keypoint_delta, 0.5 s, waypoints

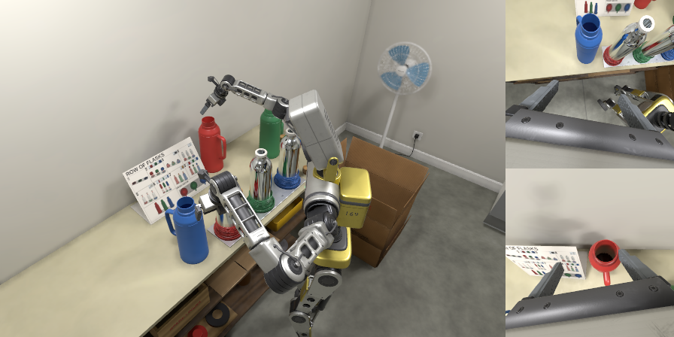R -230 883 1551, -53 80 28, 47 0 88, 102. L -126 827 769, -21 91 37, 87 0 50, 110. Base. Camera 2106, 0 64 77, 100 0 0

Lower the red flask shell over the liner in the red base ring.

R471559529485484581552483529 L500500500 B500500500
